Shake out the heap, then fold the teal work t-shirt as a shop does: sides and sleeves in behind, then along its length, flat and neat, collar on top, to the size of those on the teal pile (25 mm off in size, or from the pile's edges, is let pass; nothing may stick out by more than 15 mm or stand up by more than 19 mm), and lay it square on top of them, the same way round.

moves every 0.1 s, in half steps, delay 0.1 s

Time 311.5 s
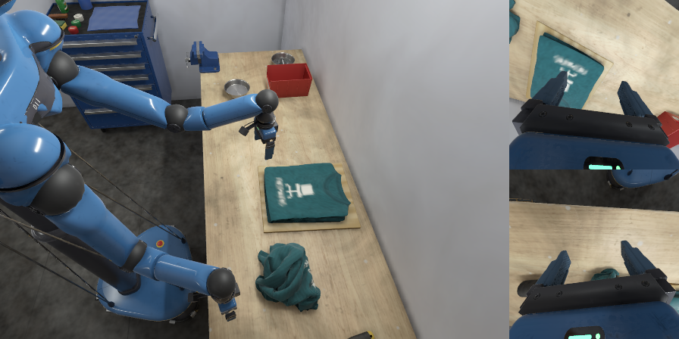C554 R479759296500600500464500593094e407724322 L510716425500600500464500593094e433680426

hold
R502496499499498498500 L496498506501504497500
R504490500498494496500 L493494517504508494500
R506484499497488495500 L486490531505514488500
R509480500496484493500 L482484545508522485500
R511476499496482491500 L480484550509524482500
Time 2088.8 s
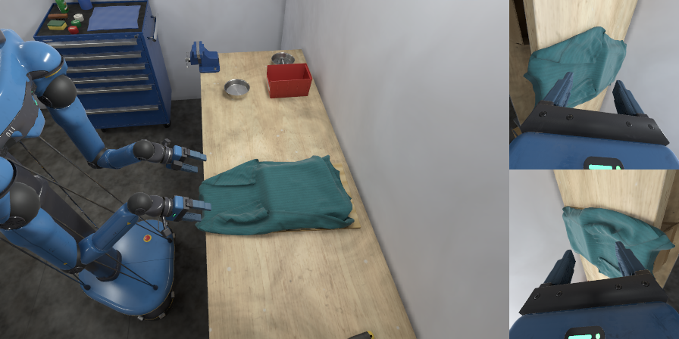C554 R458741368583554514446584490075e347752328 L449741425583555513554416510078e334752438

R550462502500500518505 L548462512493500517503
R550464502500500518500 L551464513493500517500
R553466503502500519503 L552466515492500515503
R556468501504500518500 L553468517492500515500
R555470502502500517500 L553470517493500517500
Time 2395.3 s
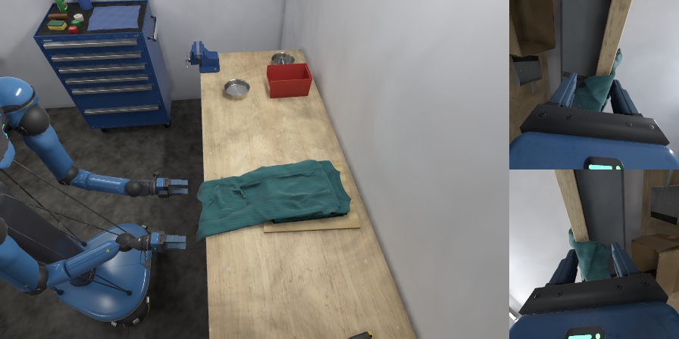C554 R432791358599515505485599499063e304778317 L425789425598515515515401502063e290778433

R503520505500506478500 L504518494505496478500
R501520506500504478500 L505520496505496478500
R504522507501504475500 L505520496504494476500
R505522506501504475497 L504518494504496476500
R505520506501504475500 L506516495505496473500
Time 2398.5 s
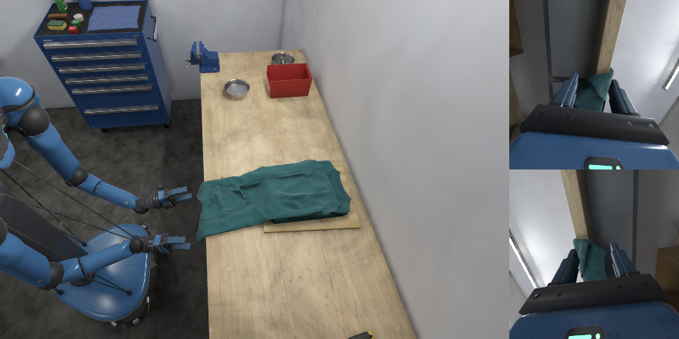C554 R432798361599485497515599500059e312779320 L426796422596484523485401496058e297779432

R494468496500498527503 L493470504494502525500
R496466497502498526500 L495468504494502525500
R497466499502498526503 L495468504494502525504
R500462500499498525500 L499464503494502525500
R503456501499498525503 L503460501496502524503
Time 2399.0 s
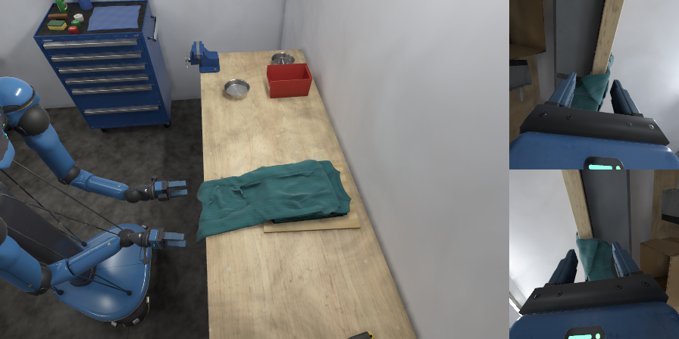C554 R431789360600510499490600501065e306778316 L424787424597509521509400502065e290778434

R506450504501496524500 L507454501496504524500
R510444506500496522503 L512448503496504524503
R514440506498496523500 L514444502496504524500
R519438506499496525503 L517442503496504524503
R521440507501496524500 L521444501495504522500
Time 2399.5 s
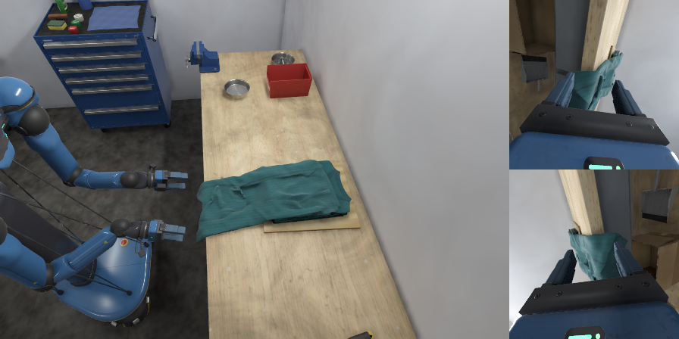C554 R433774361595532502468595499071e312779320 L426774424593532518531405506071e297779432

R521446507500498522500 L521446503495504522503
R521454507498498523500 L523454502496502524500
R523462506499496525504 L524464504496502524500
R529468506502494526500 L526468503494502525500
R535470508502494526500 L530470503493500526503
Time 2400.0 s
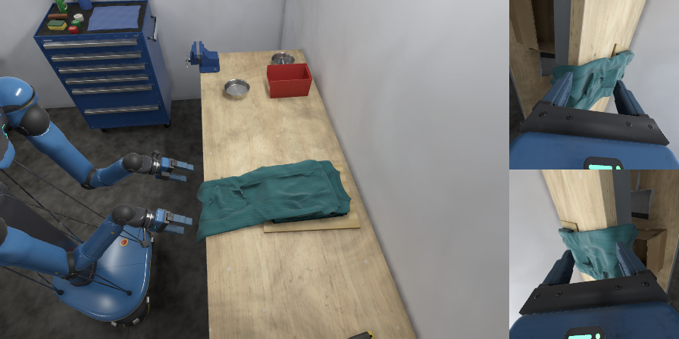C554 R439760363585553505448585497078e332778331 L432760425584552513552415508077e320778428

R540472509502494526500 L536472505493500526500
R543474510500494527504 L540474505493500526500
R547476510500494527500 L542476504493500526500
R554476509502494526500 L546478504492500524504
R556480510502494528500 L549480505492500524500
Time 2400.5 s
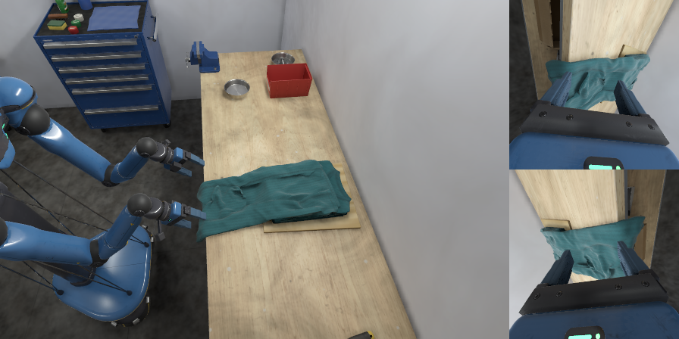C554 R450753366569572510428569494082e358768340 L442753426569572508571431513080e346768426

R556484510502494526503 L551484504493502526500
R548488508502494521500 L542488504493502521500
R537492507501496515500 L531492505495500513500
R520496504 L516496501497500508500
R503498501501500502500
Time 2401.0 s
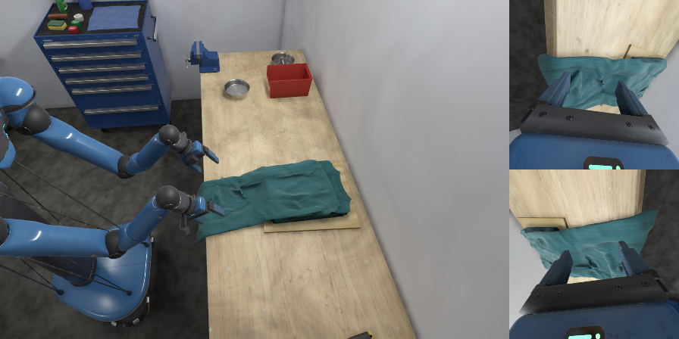C554 R464750368551585514415552491085e378753343 L455750427553585503584448516084e365754428

R497498499
hold
L500498500
R500492500e500492500 L500492500e500492500
R500476500e500478500 L500476500e500478500
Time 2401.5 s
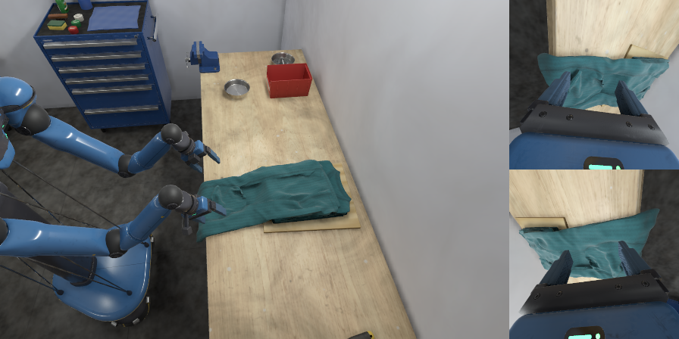C554 R465749368550585514415551491085e379753343 L455749427552586502584449517084e366753428

R498460501e501464502 L500460500e502464499
R497450499e504456503 L498450501e504456500
R497450499e504454503 L498450501e504456500
R500456500e503458501 L500456500e502458499
R500462500e500460500 L500462500e499462498
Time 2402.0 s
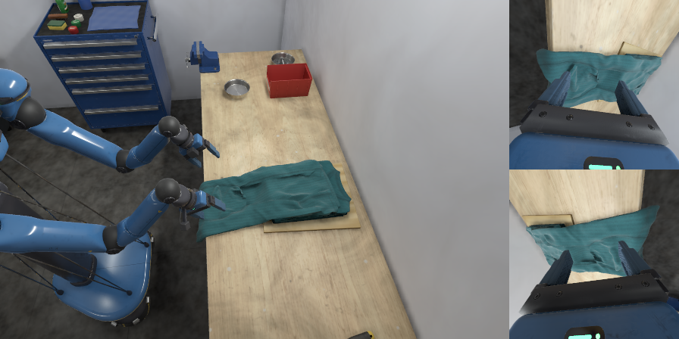C554 R464739368550585514415551491085e379743343 L455739428552585502584449517084e367743428

R500462500e500460500 L500462500e497462499
R500466500e497462499 L499466498e496464500
R500476500e495470498 L497476499e493470499
hold
hold
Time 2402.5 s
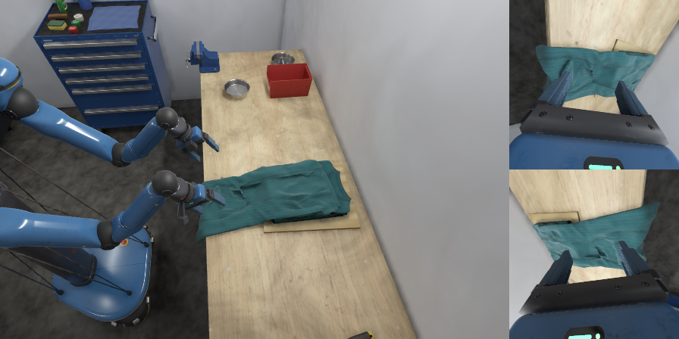C554 R465729368550585514415551491085e378732342 L455729427552586502584449517084e366733428

hold
hold
hold
hold
B502500500
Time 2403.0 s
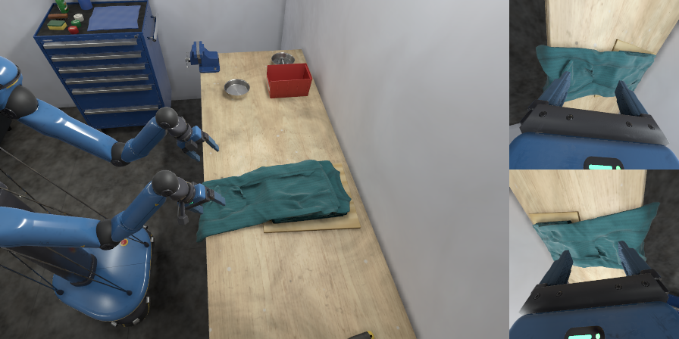C554 R465730368550585514415551491085e379733343 L455729427552586502584449517084e366733428

B505500500
B508500500
B510500500
B512500500
R500500500 B515500501
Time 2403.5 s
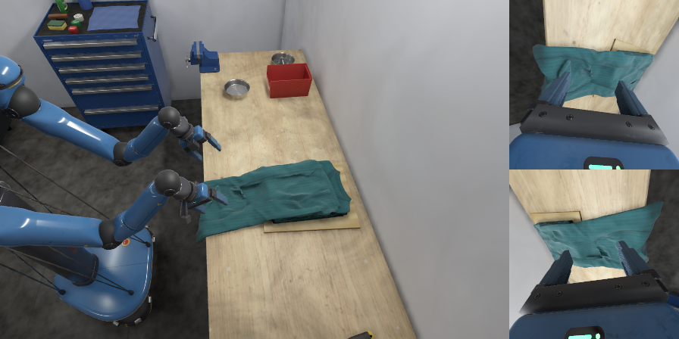C554 R468729369550585514415551491085e383733343 L459729428552586502584449517084e371733429

B518500501
B520500500
B522500500
B524500501
B526500501
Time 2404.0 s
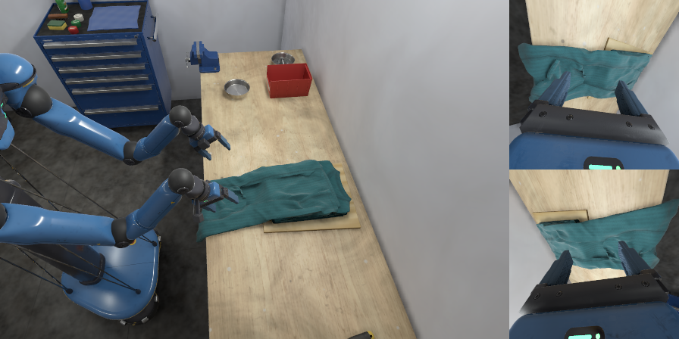C554 R479729371550585514415551491085e394733345 L469729430552586502584449517084e382733431

B527500500
B529500500
B530500501
B531500501
B532500501
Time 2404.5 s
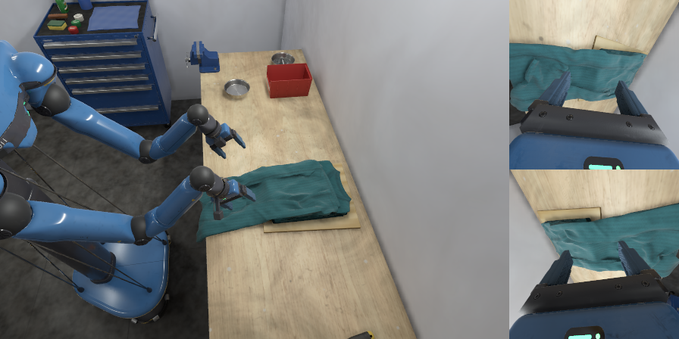C554 R493729373550585514415551491085e407733347 L483729432552586502584449517084e394733433

B533500501
B533500500
B534501500
B534501501
B533500501
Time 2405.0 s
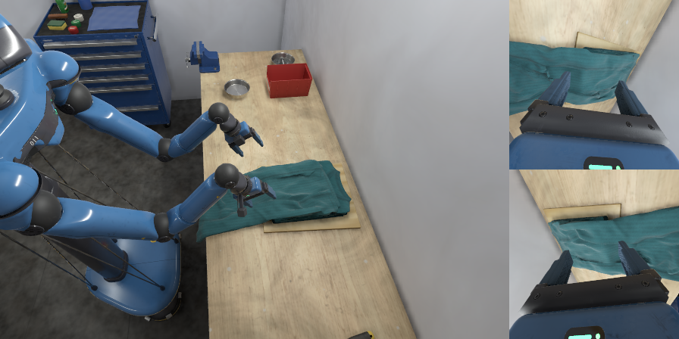C554 R513729376550585515415551490085e429733351 L503729435552586502584449517084e416733436

B533500501
B532500501
B531500500
B530500500
B529500501
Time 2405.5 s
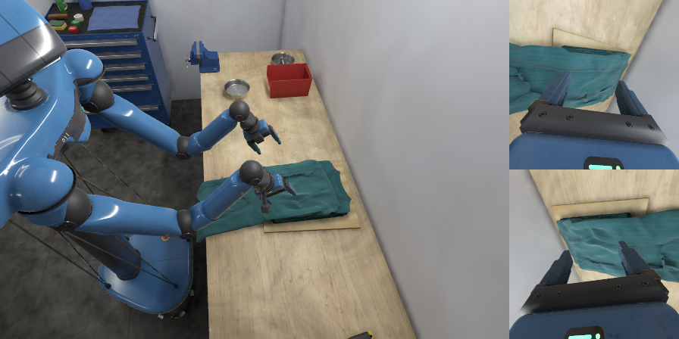C554 R529729379550585515415551490085e443733353 L519729438552586502584449517084e430733438

B528500501
B526500500
B524500500
B522500501
B520500501
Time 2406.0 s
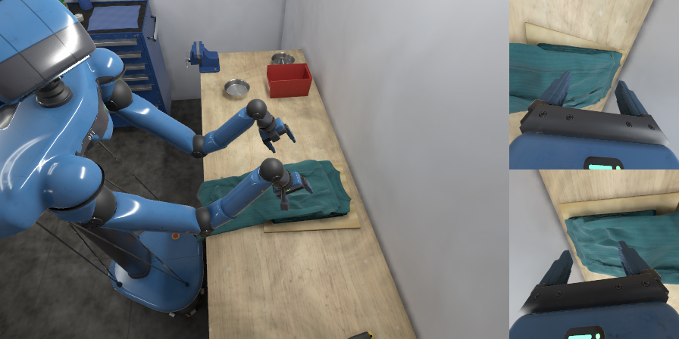C554 R544730382550586515415551490085e458733355 L534729441552586503584449518084e444733441

B517500500
B515500500
B512500500
B510500500
B507500500
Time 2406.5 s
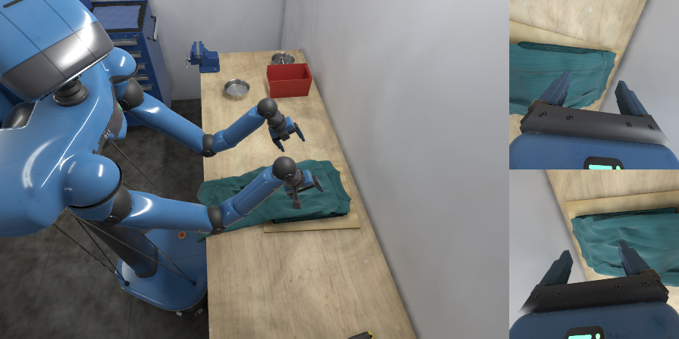C554 R553730383550585515415551490085e467733357 L543729442552586503584449518084e453733442

B505500501
hold
hold
hold
R502502499503506501497 L502502499496494500500
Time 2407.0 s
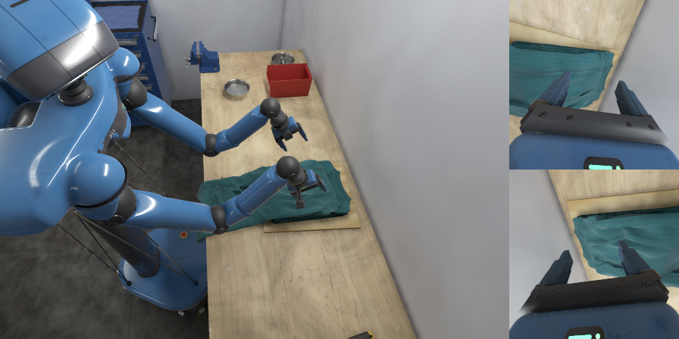C554 R555729384550585515415551490085e469733357 L545729443552586503584449518084e456733443

R509508500508514503500 L507508501491486500494
R513512500513522505500 L514512502487480500500
R516514501516526506491 L516514501482474500489
R519516502519528506500 L516516501482472500500
R519516502519530506495 L516516501482470500488
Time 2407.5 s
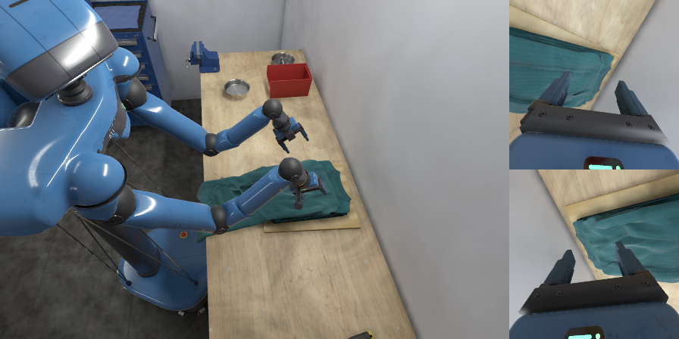C554 R558732384549586515413549507073e470732357 L547732443551586502580451535080e456733443

R516514501518530505500 L519514502480470501500
R518514500516528506496 L519514502480472501496
R519516502517528507500 L519516502482472500500
R521516501519530506495 L519518502482472500495
R521516501518530505500 L518516500482472500500
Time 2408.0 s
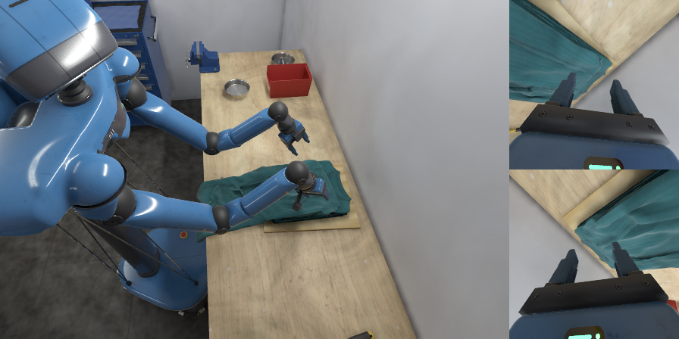C554 R563736385548586516417539539064e471731356 L553736444551586501566461564064e457731444

R519516502518528505496 L518514500481470498496
R519516502517528507500 L521516501479470499500
R521514501517530507497 L521516501480472501497
R521514501518530505500 L521514501482472500500
R521512503518528505500 L521514501482472500500
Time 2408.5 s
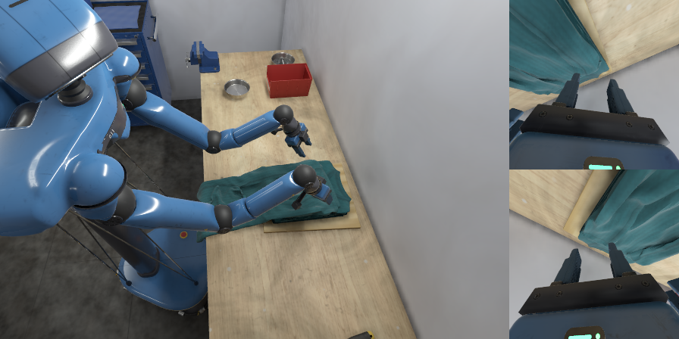C554 R569741385547587517430525567052e474729356 L558741444551586499545475586052e459730444

R521512503517528507500 L521512503481472502500
R523512502517528507495 L521510503481470502495
R523512502517528507500 L521512503482470500500
R523514502517530507497 L523514502482470500497
R523514502516530506500 L523514502480472501500
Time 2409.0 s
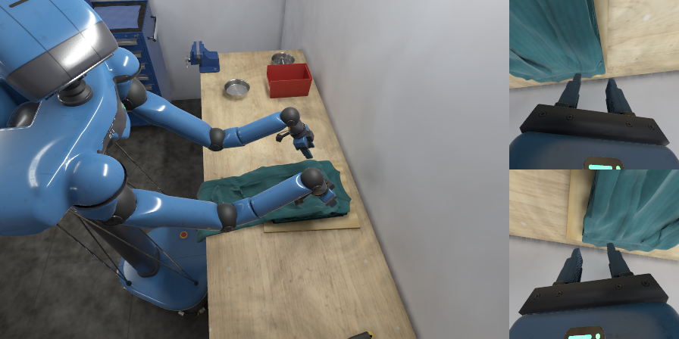C554 R575745386546587518450508586047e477725356 L564745445550587498519491598047e462726445

R523516502518528505497 L521516501480472501497
R521520501519528506500 L521520501483470502500
R521522501517528507500 L521522501483472502500
R521528503512522505500 L521530501485478501500
R520536504508516503500 L519536502491484500500
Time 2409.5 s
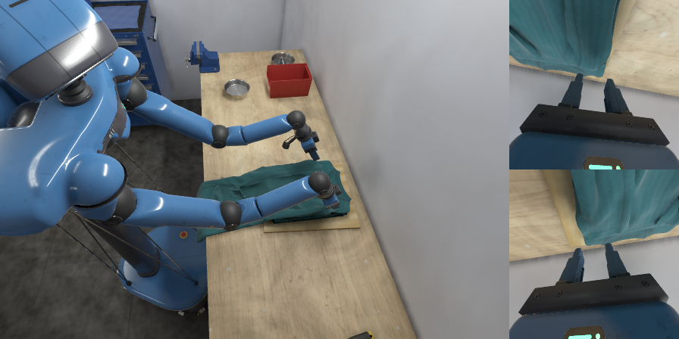C554 R582750386546587520476491597041e480721356 L571750445550587496491509599041e465722445

R515536504505508502500 L516536501496492500500
R510534502 L511532499
R504520500 L504520500
hold
hold
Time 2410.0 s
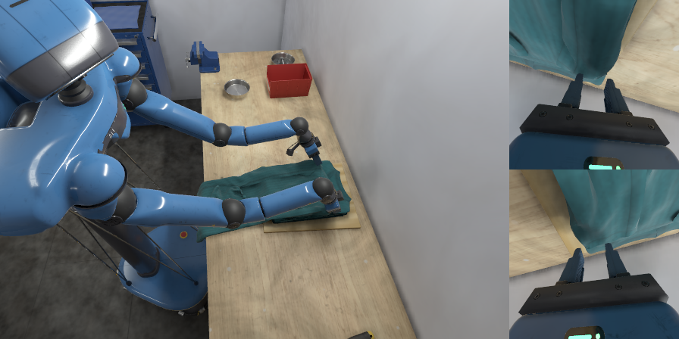C554 R586759387545587520484486598041e482718356 L575759445549587496484514598041e466720446

hold
hold
R500504500 L500504500
R502508499 L500510500
R502510499 L501510502
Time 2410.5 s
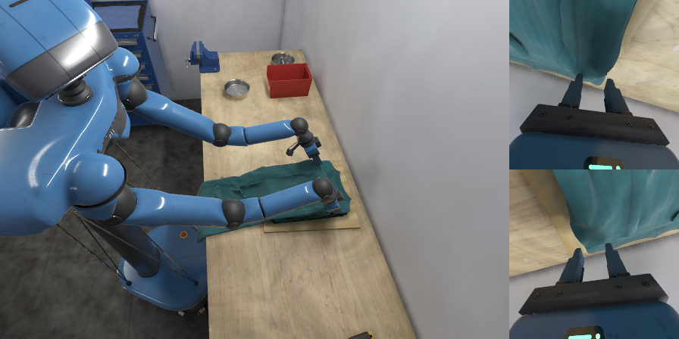C554 R586760387546587520483486598041e482718356 L575760445550587496484514598041e466721446

R500510500 L501510502
R500510500 L500510500
R500510500500502500500 L500510500
R502508499 L501510502
R500510500 L501510502
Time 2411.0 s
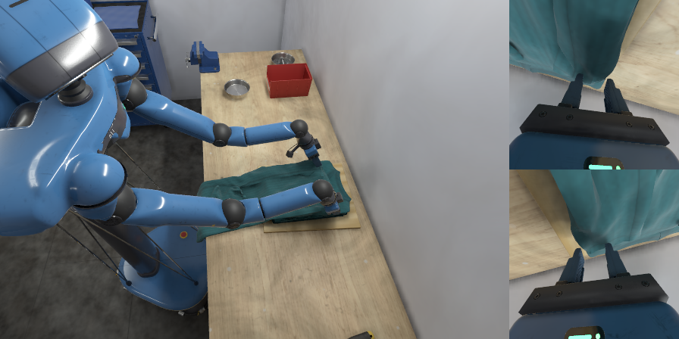C554 R586763387546587520484486598041e482718356 L575763445550587496484514598041e466721446

R499510498 L500510500
R499510498 L502510499
R502510499 L502510499
R502510499 L501510502
L501508502
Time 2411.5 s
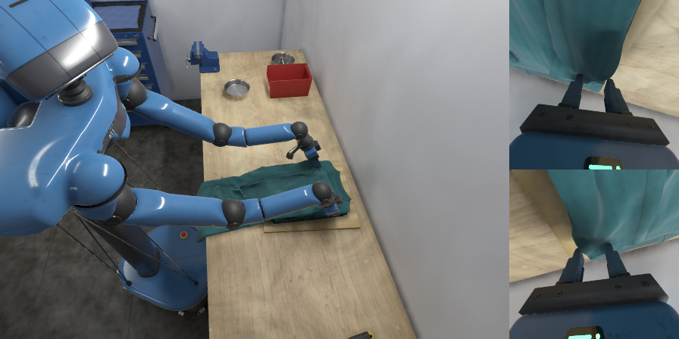C554 R586766387546587520484486598041e482718356 L575766446550587496484514598041e466720446

R500502500
hold
hold
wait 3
R503504501
hold
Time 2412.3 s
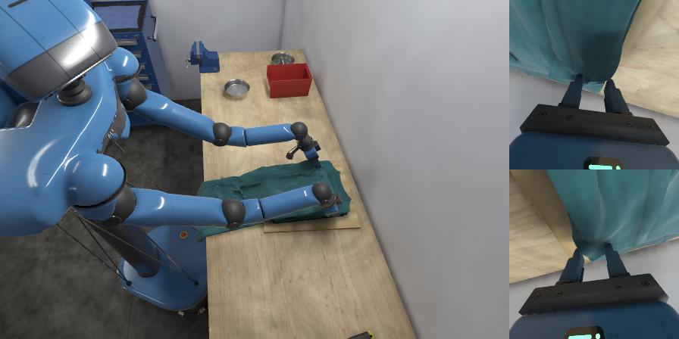C554 R586766387546587520484486598041e482718356 L575766446550587496484514598041e467720446

hold
hold
R502502499500500500492 L500504500500500500492
hold
hold
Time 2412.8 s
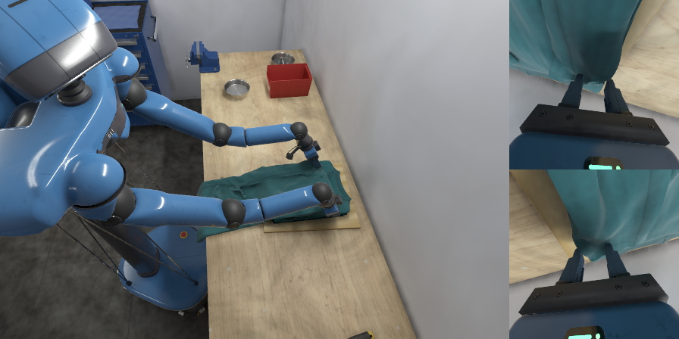C554 R586766387546587520484486598041e482718356 L575766446550586495484514598041e466720446

hold
hold
hold
R502504499499500498492 L500506500501500502492
hold
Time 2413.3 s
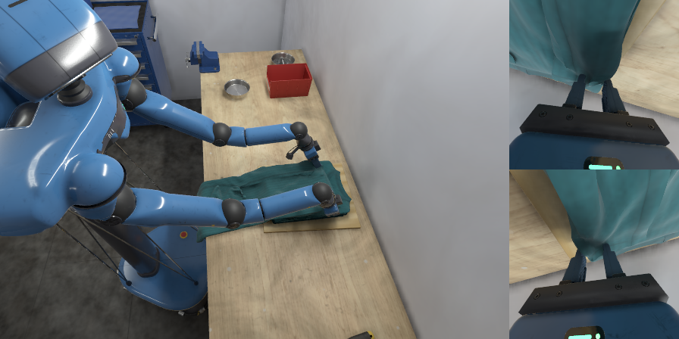C554 R587766386546586520484486598027e482718356 L575766446550586495484514598027e466720446

R501504502500500500497 L501506502500500500497
L501506502
hold
hold
R500504500498500501495 L498506501503500501494
hold
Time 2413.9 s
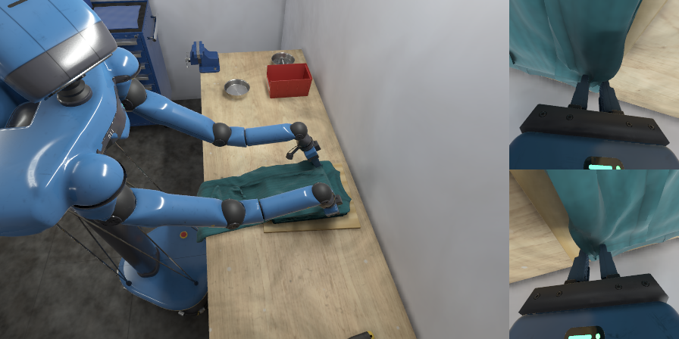C554 R587766387547586520484486598022e482718356 L576766446551586495484515598023e466720446

R500504500500500500497 L499508503501500502500
hold
hold
R502506499
R502506499499500503495 L499506503501500502493
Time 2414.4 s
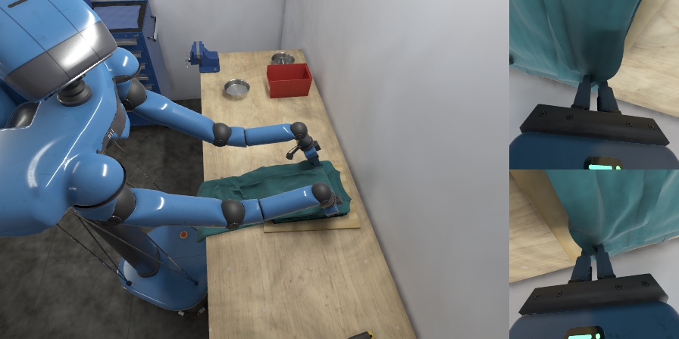C554 R587766387547586520484486598015e482719356 L576766446551586496484514598018e466721446

hold
R500506500498500501497 L500508500501500502493
hold
R500506500500500500504 L499508503501500502497
L499508503
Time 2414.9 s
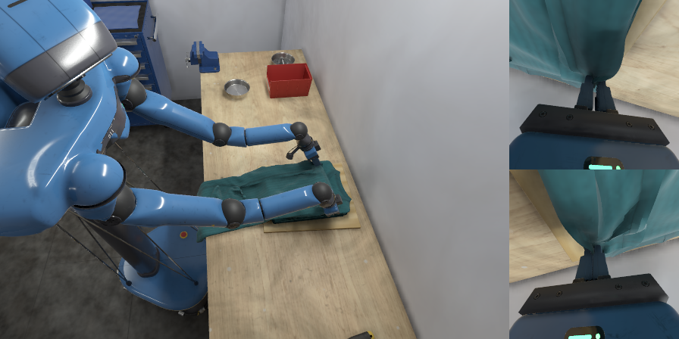C554 R587766387546586520484486598005e482718356 L576766445551586495484514598008e466720446

hold
hold
hold
R500504500
R500504500498500501495
hold
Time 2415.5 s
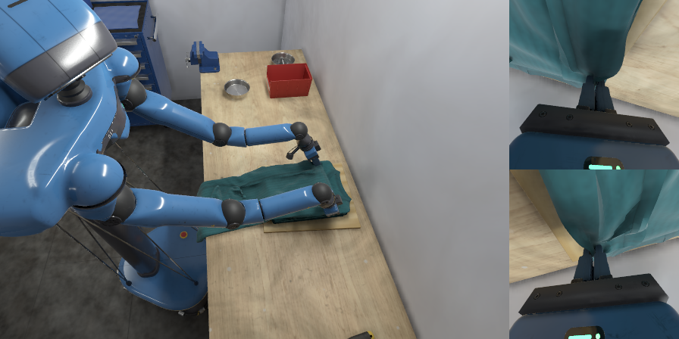C554 R587766386547586520484486598009e482718356 L576766445550586495485514598008e466720446

hold
hold
hold
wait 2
R500506500500500500490
hold
